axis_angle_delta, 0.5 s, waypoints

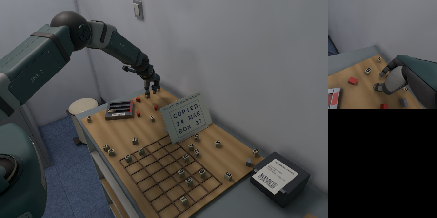R 674 368 60, -12 8 -99, 94 33 -9, 15, tips 15 26 125, 15 68 126, 7 44 74. Base. Camera 207 -482 655, 43 69 -58, 82 -57 -6

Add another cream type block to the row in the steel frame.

position: 3.1 2.9 0.6; rotation: -0.35 -0.46 0.81 32.1; gripper: 1.4; thumb: 0.0 0.0 0.0; index: 0.0 0.0 0.0; middle: 0.0 0.0 0.0
base: 0.0 0.0 0.0
